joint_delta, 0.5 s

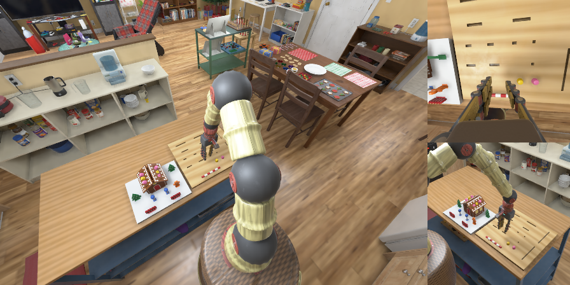R joints 22 26 29 95 13 33 -30, 546 -168 976, 0 13 -99, -6 -99 -13, 34. Torso joints 364. Base. Camera 40 145 1850, 50 -36 -78, -58 -81 0

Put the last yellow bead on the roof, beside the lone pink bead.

R534533519491374430574500 B500500500
